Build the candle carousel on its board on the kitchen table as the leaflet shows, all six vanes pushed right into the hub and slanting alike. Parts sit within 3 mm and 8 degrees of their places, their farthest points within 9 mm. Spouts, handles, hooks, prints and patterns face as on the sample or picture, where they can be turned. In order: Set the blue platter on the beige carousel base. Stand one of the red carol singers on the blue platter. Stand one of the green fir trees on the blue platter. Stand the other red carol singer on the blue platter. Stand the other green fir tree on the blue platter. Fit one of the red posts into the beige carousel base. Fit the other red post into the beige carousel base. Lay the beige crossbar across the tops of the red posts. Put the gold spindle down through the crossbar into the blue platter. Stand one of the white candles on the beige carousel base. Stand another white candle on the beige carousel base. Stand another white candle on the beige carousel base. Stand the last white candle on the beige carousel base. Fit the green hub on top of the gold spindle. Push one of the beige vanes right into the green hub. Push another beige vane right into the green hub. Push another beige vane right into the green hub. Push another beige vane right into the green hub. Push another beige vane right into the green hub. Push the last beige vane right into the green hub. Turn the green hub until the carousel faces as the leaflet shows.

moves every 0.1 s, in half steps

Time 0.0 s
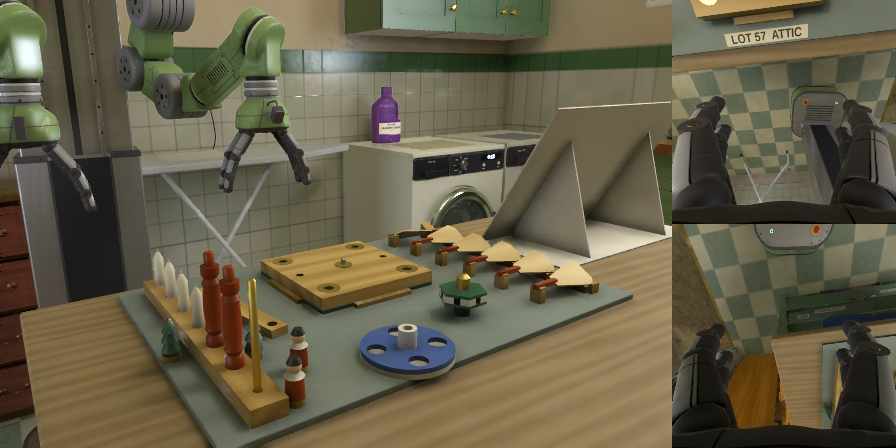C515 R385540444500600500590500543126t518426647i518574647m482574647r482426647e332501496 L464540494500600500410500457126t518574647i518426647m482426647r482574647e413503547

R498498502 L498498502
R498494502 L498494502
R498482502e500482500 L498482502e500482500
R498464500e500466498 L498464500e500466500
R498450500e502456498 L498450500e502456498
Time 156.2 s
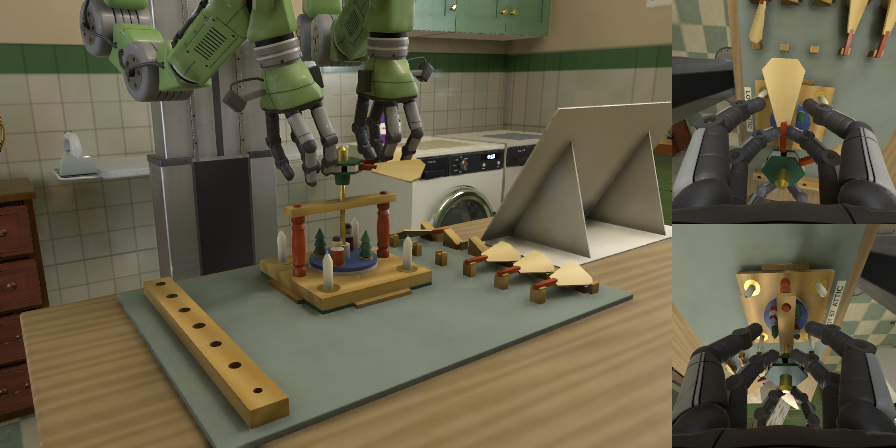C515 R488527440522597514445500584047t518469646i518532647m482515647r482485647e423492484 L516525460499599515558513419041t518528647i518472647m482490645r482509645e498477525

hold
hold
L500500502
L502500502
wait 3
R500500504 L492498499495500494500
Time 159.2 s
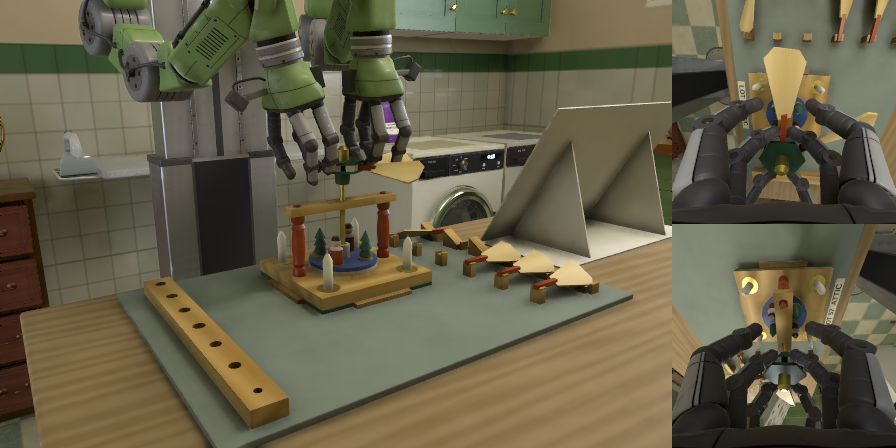C515 R488527442522597514445500584047t518469646i518532647m482514647r482485647e423492484 L512525457503599510555507417047t518531647i518469647m482487646r482512645e496479525

R498500500r500501500 L503490506t500501500i500499500m500496500r500504500
R496500500 L509482507t500498500i500501500m500490501r500511501
R496496500 L523470514496502500500t500496500i500503500m500487501r500513501e507494507
R498494502 L540464520492502505500i500504500r500511501e511498515
Re502496498 L561474527483500512500m500493500e520514526
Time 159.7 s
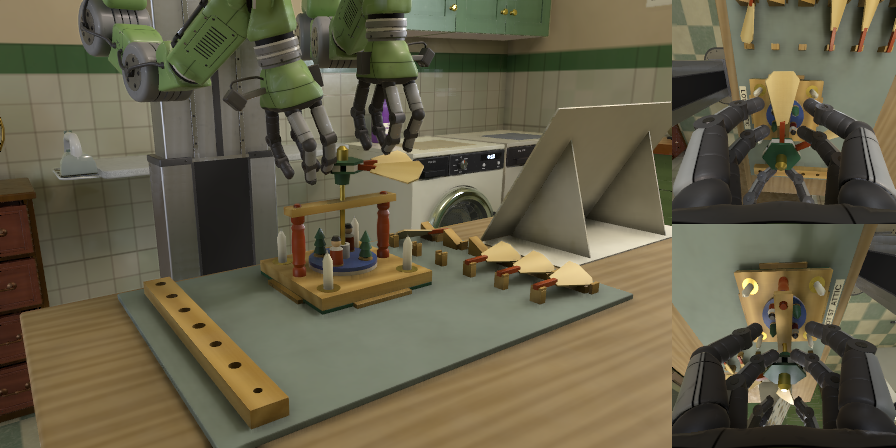C515 R488526441522597514445500584047t518469646i518532647m482515647r482486647e423492484 L518519460500600505554504416042t518529647i518471647m482474647r482525646e498478527

L581488531474500518500r500503500
R500498502 L587498532472500521500r500502500
L583504529472500519500
L558522519479500512500
L527536508489500507500
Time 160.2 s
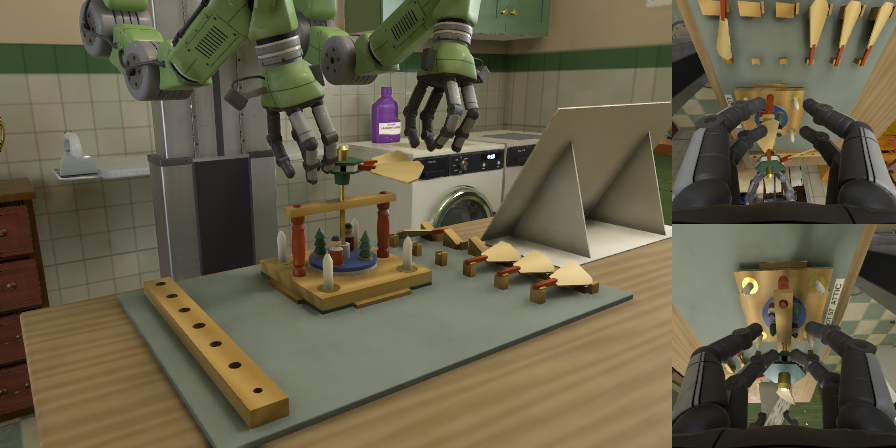C515 R488526442522597514445500584047t518469646i518532647m482515647r482486647e423491484 L538521466484597482554493416040t518528647i518472647m482472646r482528646e504486535

L506536501
L496526498498500500500
hold
R498498502 L496502502
hold
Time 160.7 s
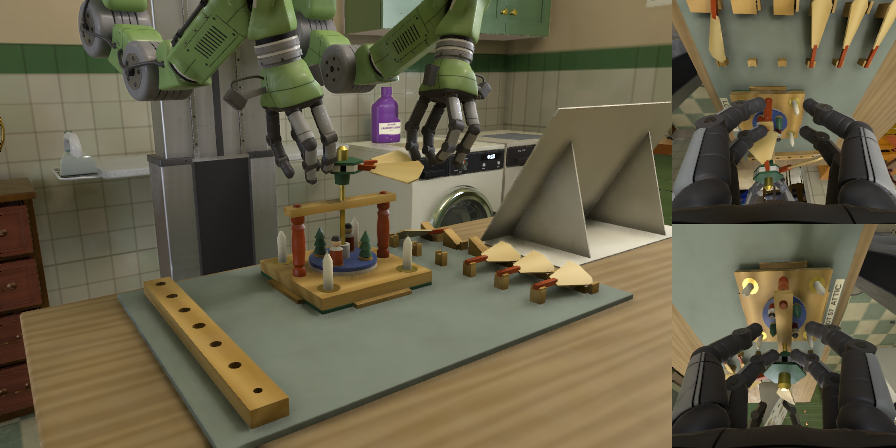C515 R488526442522597514445500584047t518469646i518532647m482515647r482486647e423491484 L537526465483597481554493416040t518528647i518472647m482472646r482528646e504490536

hold
R500498502 L496502498
R500498504 L492504497502500498500
R503498506 L489498495
R503498506 L489494495
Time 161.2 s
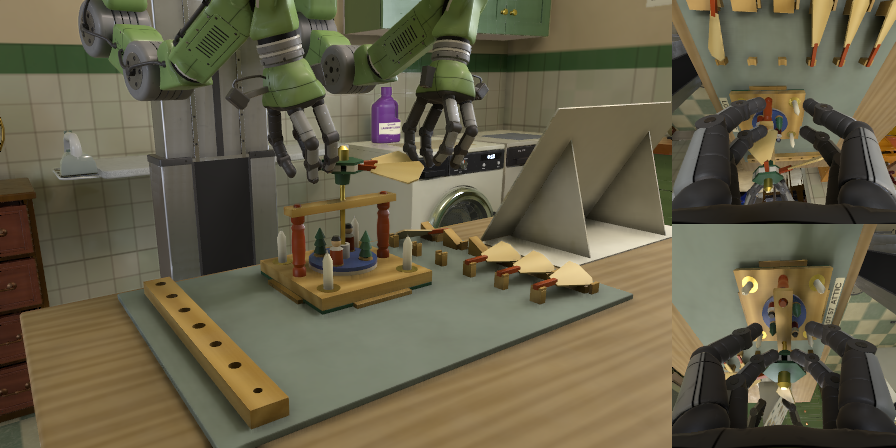C515 R488526442522597514446500584047t518469646i518532647m482515647r482486647e423491484 L536526464484597482554493416040t518528647i518472647m482472646r482528646e503491535

R503498506 L487492493
Rm500499500r500499499 L485494491
L483496491
R505498508 L485498493498498502500
Rr500499500 Lm500499501
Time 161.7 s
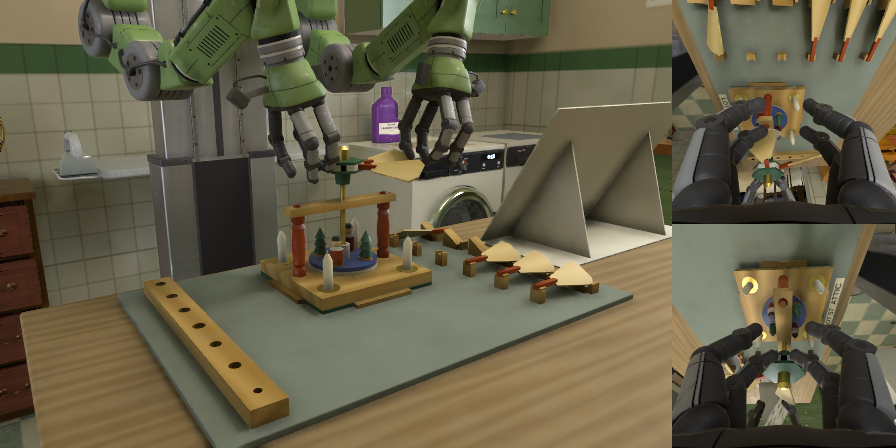C515 R488526442521597513446500584047t518469646i518532647m482514647r482485646e423491484 L535525463484597482554493416040t518528647i518472647m482473646r482528646e503490535

Rr500500501
R502498504 L494500499
R500498502 L496500500
R498498502502500498500 L498500502
R498498500m500501500r500501500 L500500504
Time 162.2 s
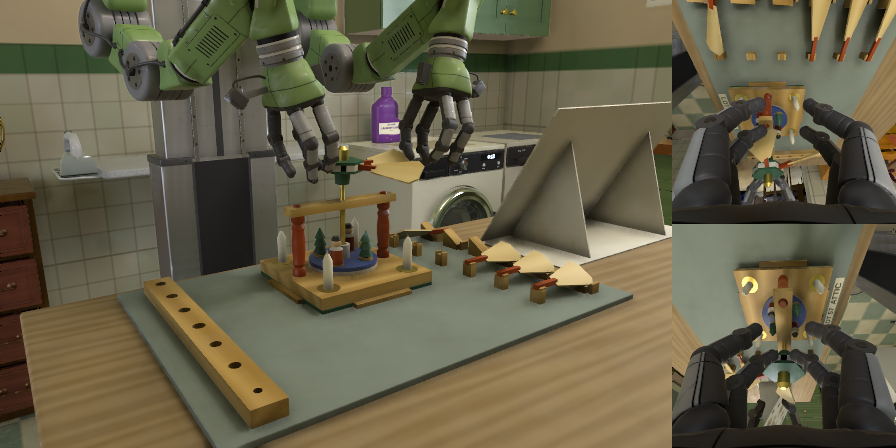C515 R488526442522597514446500584047t518469646i518532647m482514647r482485647e423491484 L535525463484597481554493416040t518528647i518472647m482472647r482528646e503490535

hold
Rm500502500 L500500502
hold
Rm500501500
Rm500499500 L499498506
R496498500 L494494523
